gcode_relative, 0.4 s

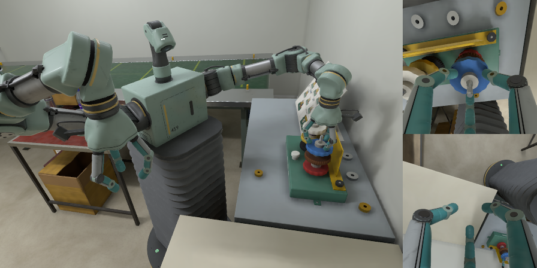R 380 -357 404, 0 0 -100, -34 94 0, 52, tips 0 -34 146, 30 17 146, -29 17 146. L 520 299 191, 0 0 -100, 81 -58 0, 53, tips 0 34 146, 30 -17 146, -31 -18 146. Base. Camera 790 -479 736, -65 53 -54, 68 73 -10

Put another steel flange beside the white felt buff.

T1 G91 G1 X-0.1 Y0.0 Z0.0 A0.0 B0.0 C0.0 S51.4
T2 G91 G1 X2.7 Y15.4 Z65.2 A0.0 B-0.1 C18.2 S53.0
T2 M100 (middle) 0.9 0.1 -0.1
